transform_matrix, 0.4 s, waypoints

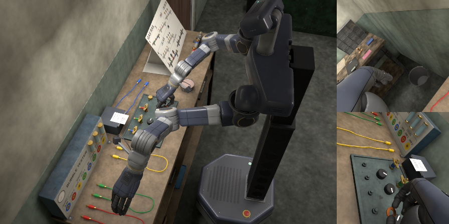R 457 -18 79, 0 1 -100, 77 64 1, 6, tips 18 32 107, 19 61 108, 6 44 66, -10 42 59, -22 41 53. L 451 610 340, 0 -1 -100, -41 -91 1, 96, tips 15 12 123, 21 -106 124, 4 -106 125, -13 -107 122, -28 -104 102. Base. Camera 166 1071 1428, 16 -61 -78, -98 -21 -3
right matrix: -0.643 0.766 0.002 0.457 0.766 0.643 0.009 -0.018 0.006 0.007 -1.000 0.079; gripper: 0.006; thumb: 0.018 0.032 0.107; index: 0.019 0.061 0.108; middle: 0.006 0.044 0.066; ring: -0.010 0.042 0.059; little: -0.022 0.041 0.053
left matrix: 0.912 -0.409 -0.002 0.451 -0.409 -0.912 -0.007 0.610 0.001 0.007 -1.000 0.340; gripper: 0.096; thumb: 0.015 0.012 0.123; index: 0.021 -0.106 0.124; middle: 0.004 -0.106 0.125; ring: -0.013 -0.107 0.122; little: -0.028 -0.104 0.102
base: 0.000 0.000 0.000

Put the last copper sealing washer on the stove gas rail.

right matrix: -0.592 0.806 0.003 0.443 0.806 0.592 0.003 -0.125 0.001 0.005 -1.000 0.088; gripper: 0.000; thumb: 0.018 0.034 0.105; index: 0.019 0.056 0.106; middle: 0.006 0.045 0.063; ring: -0.011 0.043 0.057; little: -0.021 0.041 0.052
left matrix: 0.913 -0.409 -0.001 0.451 -0.409 -0.913 -0.005 0.610 0.001 0.006 -1.000 0.341
